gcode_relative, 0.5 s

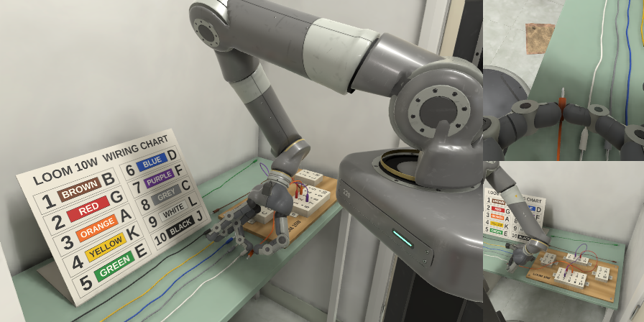R 244 -267 45, 52 44 -73, 73 -67 12, 1, tips 0 -15 158, 30 99 174, 0 10 161, -30 107 171. Base. Camera 464 377 562, -27 -88 -38, -96 29 1

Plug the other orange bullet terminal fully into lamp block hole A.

G91 G1 X-8.6 Y-24.1 Z22.5 A-7.6 B8.2 C6.3 S0.0
M100 (thumb) 0.0 1.2 -0.1
M100 (index) 0.0 -3.2 1.0
M100 (middle) 0.0 -1.1 -1.1
